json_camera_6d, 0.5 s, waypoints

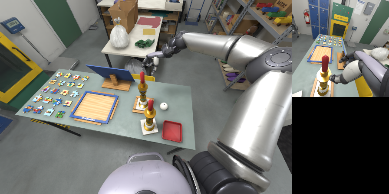R 10 -137 523, -34 83 45, -79 -51 34, 30, tips 12 10 105, 12 68 105, 5 37 62, -8 34 55. Base. Head -5 57. Camera 680, 0 -55 -84
{"arm": {"position": [0.010, -0.137, 0.523], "rotation": [-0.515, 0.237, -0.824, -0.787, -0.512, 0.345], "gripper": 0.030, "thumb": [0.012, 0.010, 0.105], "index": [0.012, 0.068, 0.105], "middle": [0.005, 0.037, 0.062], "ring": [-0.008, 0.034, 0.055]}, "base": [0.000, 0.000, 0.000], "head": [-0.091, 0.987]}

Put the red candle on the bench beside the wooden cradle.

{"arm": {"position": [0.005, -0.132, 0.524], "rotation": [-0.495, 0.232, -0.837, -0.799, -0.501, 0.334], "gripper": 0.029, "thumb": [0.012, 0.010, 0.105], "index": [0.012, 0.068, 0.105], "middle": [0.005, 0.037, 0.061], "ring": [-0.008, 0.034, 0.055]}, "base": [0.000, 0.000, 0.000], "head": [-0.089, 0.985]}
